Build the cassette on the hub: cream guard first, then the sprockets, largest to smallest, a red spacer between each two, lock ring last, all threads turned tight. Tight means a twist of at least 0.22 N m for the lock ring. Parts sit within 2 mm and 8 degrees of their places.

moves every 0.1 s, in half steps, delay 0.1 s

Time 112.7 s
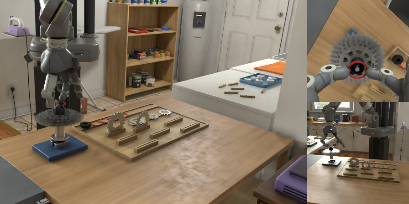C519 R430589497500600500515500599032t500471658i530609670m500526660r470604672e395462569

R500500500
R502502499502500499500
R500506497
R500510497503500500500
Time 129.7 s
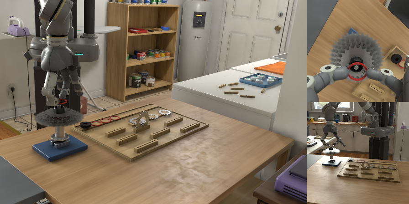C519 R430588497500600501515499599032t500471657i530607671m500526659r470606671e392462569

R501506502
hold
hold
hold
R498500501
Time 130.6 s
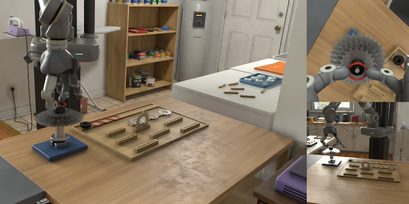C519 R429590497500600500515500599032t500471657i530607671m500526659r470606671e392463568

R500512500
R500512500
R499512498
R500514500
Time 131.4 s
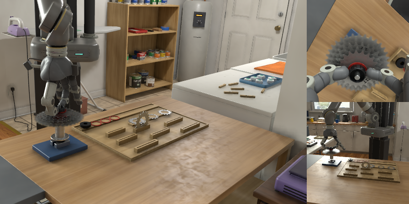C519 R429595497500600500515500599032t500471657i530607671m500526659r470606671e393465566

hold
Ri500504497m500499500r500505496
Rt500501500i500499501r500502499
R498502501t500499500i500496503m500501499r500501500
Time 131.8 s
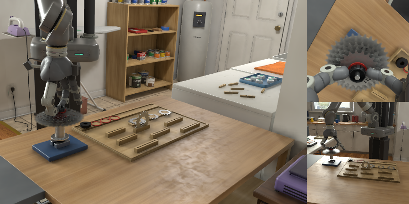C519 R429595497500600500515500599032t500471657i530611668m500526660r470606671e393465566

Rt500497500m500502500
Rt500496500m500504500
R500490500t500495501m500505500r500499501
R504478502502502499500t500496500i500509494m500505500r500509494
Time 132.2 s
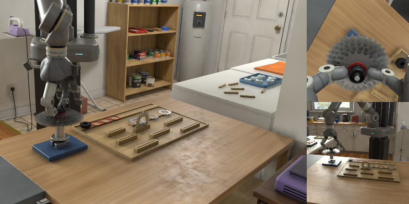C519 R429595497500600500515500599037t500468657i530606672m500529659r470606671e392465566

R514456510500506497500i500512491r500512491
R531442520499510496500t500498500i500509493m500502501r500513490
R558444538497514492500i500512490r500509492
R582460555496520491500i500511491r500509492
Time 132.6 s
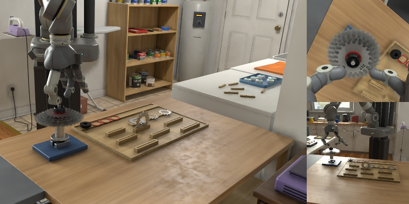C519 R434585500503600499521500598044t500465657i530612667m500533660r470615665e393461571

R598478563496522491500m500501500r500509492
R604492569498522490500i500509493r500508494
R604502569496524488500i500505496r500507494
R604508569496524488500i500503497
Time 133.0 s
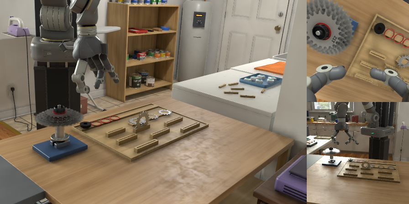C519 R456581514510599495537501593046t500464658i530622659m500534660r470622660e399455580

R604514569496522488500
R604522569496522488500
R600530567495524489500
R596538565495524489500
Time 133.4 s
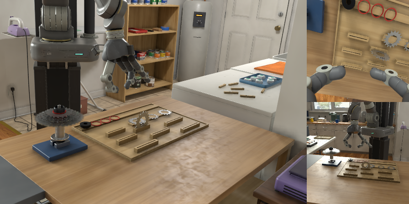C519 R476584527516598490551500586046t500464658i530624657m500534660r470625657e408453585

R583550556496520488500e570512512
R565558545498518490500e569518508
R538550527497512492500
R516536513
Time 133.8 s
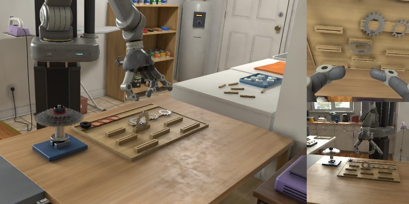C519 R495594539521596484565498576046t500464658i530625657m500534660r470625657e424455587

R502516503499502498500
R497506500
hold
hold
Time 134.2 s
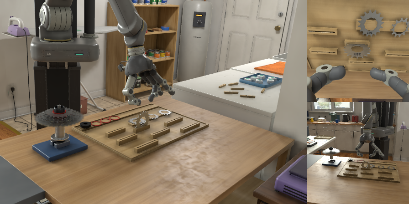C519 R497599541522596483567498574046t500464658i530625657m500534660r470625657e428457587

R498510501t500497503m500505506
R497524502t500493512m500509516
R495544503499500498500t500480517m500519516
R495556503t500481514m500514510
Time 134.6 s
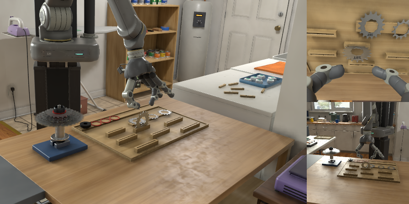C519 R497603541523596483567498574058t500460665i530625657m500542671r470625657e429458586

R493558505m500512504
R494550502
R498534501
R498516501t500500499
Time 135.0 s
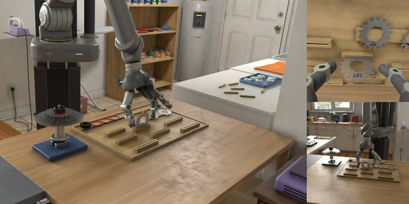C519 R495615542523596483567498574091t500442676i530625657m500556678r470625657e435464583

R500504500
R498502501
hold
R500500500
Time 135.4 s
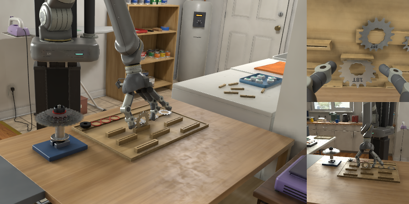C519 R495616542523596482567498574091t500442676i530625657m500556678r470625657e437465583

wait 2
Rt500508500m500491500
Rt500512496m500488497
Rt500512495m500488495
Rt500502501i500499501m500497501
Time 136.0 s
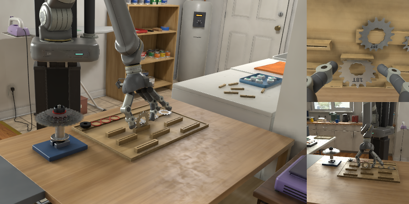C519 R495616542523596482567498574079t500447675i530625657m500550677r470625657e437465583

Rt500504502i500496504m500492502r500497502
Rt500508502i500493506m500486501r500493506
Rt500510500i500493506m500485499r500493506
Rt500511499i500492506m500485497r500492506
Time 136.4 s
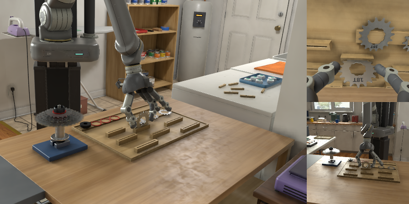C519 R495616542523596482567498574073t500450675i530623659m500547678r470623659e437465583

Ri500492506r500492506
R500496500499500498500i500492506r500492506
R498490501498500497500i500492505r500492505
R498482501496500498500i500492505r500492505
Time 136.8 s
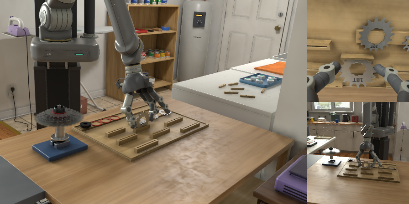C519 R495616542523596482567498574071t500451675i530612667m500546677r470612667e437465583

R496468498498498504500i500493504r500493504
R490452492499492513500i500493504r500492504
R479442483503484525500
R466436472504476537500i500495503r500494503
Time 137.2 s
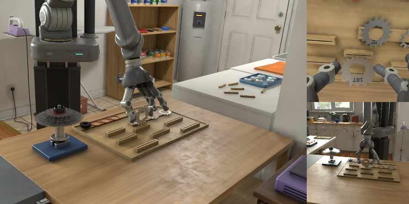C519 R494609541521596481565501576071t500451675i530603672m500546677r470603672e434461586

R456436462504472544500i500496502r500494503
R447440459503470547500
R440444456503470549500
R435450453504470551500
